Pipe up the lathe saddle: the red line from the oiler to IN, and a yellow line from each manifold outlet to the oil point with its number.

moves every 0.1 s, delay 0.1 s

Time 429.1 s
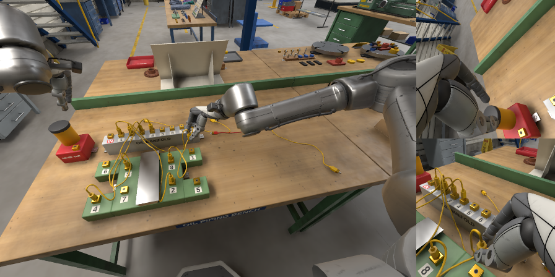C546 R486608356457586472446500584002t516537635i518562636m507548567r489547560e608546331 L394574356471595490533500406013t515470634i517429635m507453580r489457571e360524267 E491546

R502502497501500501500t508519494i503481493
R503507493501500502500t508519494
R504511490501500503500t508519493i503480492
R504512490502500503500t508519493
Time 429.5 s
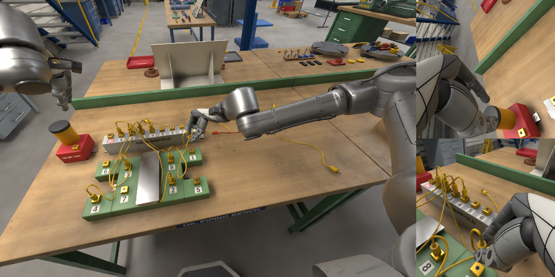C546 R487610354455585473446499584001t516538635i518562637m507548567r489547560e609549330 L394574356471595490533500406013t515470634i517429635m507453580r489457571e360524267 E491546

R503511492t508519493
R502508495t508519493
R500506498t508519494
R500506499t508519494
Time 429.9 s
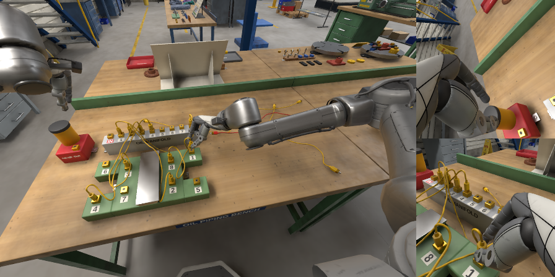C546 R488615352454585474446496584001t516538634i517562636m507548567r489547560e612556329 L394574356471595490533500406013t515470634i517429635m507453580r489457571e360524267 E491546

R500505499t508519494
R501504499t508520493i503481493
R501503499t508520493
Rt508523492i504477491
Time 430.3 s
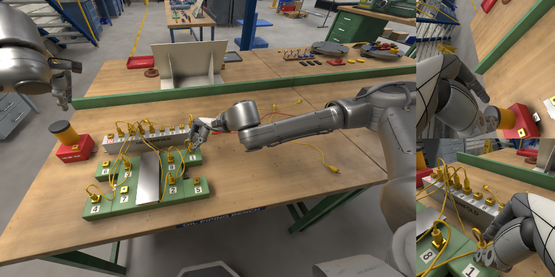C546 R488617352453585474446496584001t516538634i517562636m507548567r489547560e611558329 L394574356471595490533500406013t515470634i517429635m507453580r489457571e360524267 E491546

Rt508526489i505473488
Rt508530487i505469485
Rt509533485i505465482
Rt509535483i507462480
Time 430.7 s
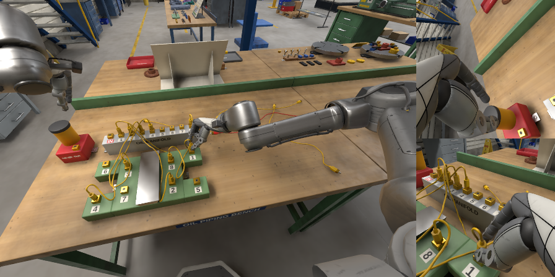C546 R488617352453585474446496584001t517538634i518562636m507548567r489547560e611559329 L394574357471595490533500406013t515470634i517429635m507453580r489457571e360524267 E491546

Rt509537481i508462479
Rt510537481
R501502499t509537482
R501505499t509536482
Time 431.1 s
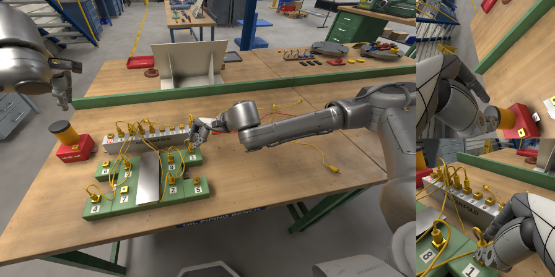C546 R488617352453585474446496584000t517539634i517562636m507548567r489547560e612559329 L394574357471595490533500406013t515470634i517429635m507453580r489457571e360524267 E491546

R501508499t509536482
R501509499t509536482
R501511499t509536482
R500511499t509536482
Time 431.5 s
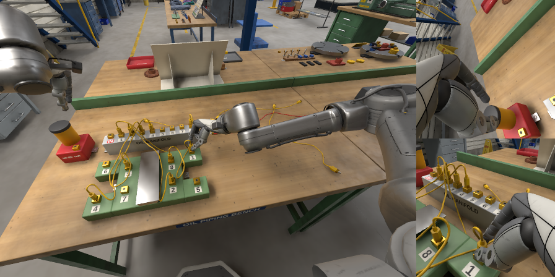C546 R488619352453585474446496584000t517539634i517562636m507548567r489547560e611560329 L394574357471595490533500406013t515470634i517429635m507453580r489457571e360524268 E491546

R501510499t504536482i508461478
Rt504536482
Rt505536482
Rt505537482
R501510499t505537482
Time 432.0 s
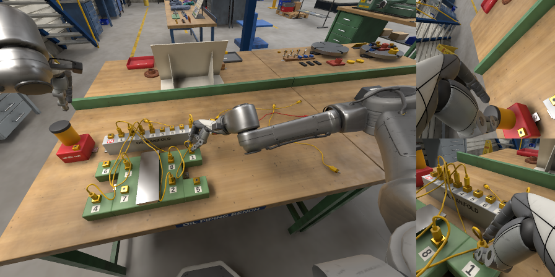C545 R488619352453584474446495584000t517539634i518562636m507548567r489547560e611561329 L394574357471595490533500406013t515470634i517429635m507453580r489457571e360524268 E491546

R501508499t505537482
R501503499t505537482
R501501499t505537482
R501500499t505537482
R501500499t502520493i503479492
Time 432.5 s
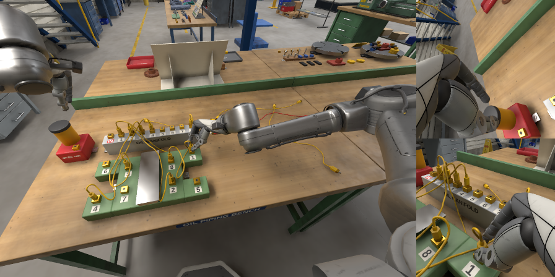C546 R488619352453585474446496584000t517538634i518562636m507548567r489547560e612561328 L394574357471595490533500406013t515470634i517429635m507453580r489457571e360524268 E491546

Rt500501500i500500501
R501501499t500500499i500501500
Rt500500499i501500499
Rt500500499i501500499
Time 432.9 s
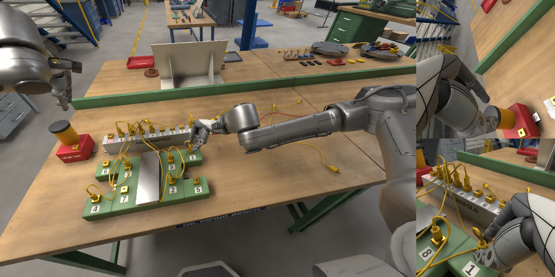C546 R488619352453585474446496584003t516537634i517563637m507548567r489547560e612561328 L394574357471595490533500406013t515470634i517429635m507453580r489457571e360524267 E491546

Rt500499500i500501499
R502498499t499497500i499507498m500500501
R503494500t499493500i499512496m500499506r500498505
R506488502i498515495m500499507e502486500
